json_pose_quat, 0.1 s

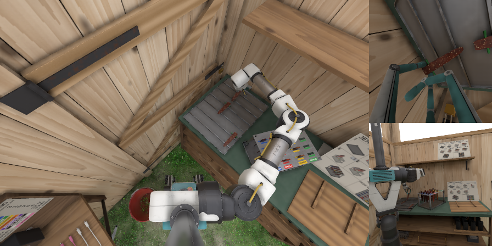R 749 -430 92, 39 -38 -84, 30 91 -27, 44, tips 0 -20 200, -38 -22 122, -19 11 200. Base. Camera 55 -10 1034, 41 0 -91, -1 -100 0
{"arm": {"position": [0.749, -0.430, 0.092], "rotation": [0.228, 0.117, 0.951, -0.171], "gripper": 0.044, "thumb": [0.000, -0.020, 0.200], "index": [-0.038, -0.022, 0.122], "middle": [-0.019, 0.011, 0.200]}, "base": [0.000, 0.000, 0.000]}

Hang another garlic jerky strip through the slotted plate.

{"arm": {"position": [0.717, -0.418, 0.150], "rotation": [0.240, 0.079, 0.952, -0.172], "gripper": 0.040, "thumb": [0.000, -0.018, 0.199], "middle": [-0.016, 0.008, 0.199]}}
